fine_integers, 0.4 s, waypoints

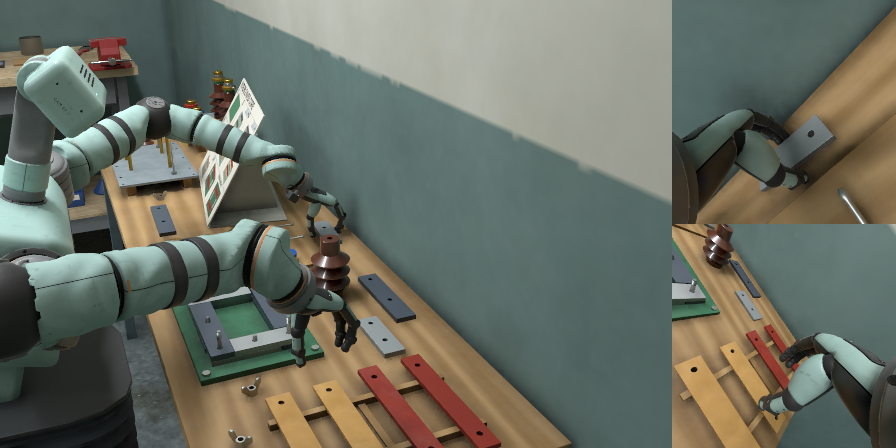R 450 -373 951, 0 1 -100, 97 26 0, 54, tips 12 6 105, 18 72 105, 4 72 106. L 707 282 813, 2 0 -100, -100 0 -2, 48, tips 13 -8 104, 18 -69 105, 4 -69 105. Base. Camera 170 -1143 1493, 34 85 -40, 93 -37 -2
45045,-37252,95076,-19078,-24909,-76,5352,1249,588,10464,1812,7178,10528,384,7222,10564,70746,28177,81251,-22112,22123,-280,4831,1288,-827,10442,1807,-6887,10526,371,-6947,10523,0,0,0

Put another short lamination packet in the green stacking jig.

45076,-37240,95076,-19079,-24908,-71,5412,1261,528,10462,1811,7197,10528,388,7302,10563,71061,28172,81144,-21910,22322,-342,4608,1271,-969,10491,1810,-7034,10528,371,-7085,10521,3,0,0
